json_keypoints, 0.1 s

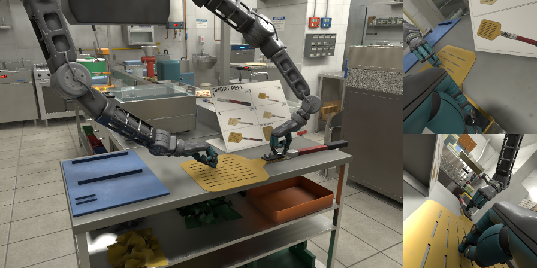R 184 248 12, 25 48 -84, 18 83 53, 0, tips 15 51 122, 25 53 126, 6 54 126, -10 41 62. L 262 531 33, 0 0 -100, 50 87 0, 10, tips 15 -29 125, 15 -65 125, 7 -43 74, -10 -40 66. Base. Camera 1094 -365 484, -81 51 -30, 53 85 -1
{"right": {"points": [154.9, 189.9, 112.9, 182.7, 239.7, 6.8, 186.2, 256.3, 17.4], "thumb": [15.2, 50.7, 121.6], "index": [25.0, 52.7, 126.4], "middle": [6.3, 53.5, 126.5], "ring": [-9.9, 41.2, 61.7]}, "left": {"points": [262.0, 530.4, 153.0, 269.0, 543.6, 33.0, 254.1, 517.8, 33.0], "thumb": [15.1, -29.2, 124.6], "index": [15.0, -64.6, 125.2], "middle": [6.5, -43.4, 73.9], "ring": [-9.8, -40.2, 66.2]}, "base": [0.0, 0.0, 0.000]}

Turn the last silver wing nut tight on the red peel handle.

{"right": {"points": [153.7, 187.3, 104.2, 181.2, 235.1, -2.9, 184.8, 251.9, 7.3], "thumb": [15.6, 48.6, 122.0], "index": [22.8, 46.1, 124.1], "middle": [6.0, 47.8, 123.9], "ring": [-9.9, 41.1, 61.8]}, "left": {"points": [261.4, 529.9, 152.9, 267.4, 542.4, 33.0, 253.5, 518.4, 32.9], "thumb": [14.1, -30.2, 124.6], "index": [14.9, -63.0, 124.8], "middle": [6.5, -43.4, 73.3], "ring": [-9.8, -40.2, 65.5]}}
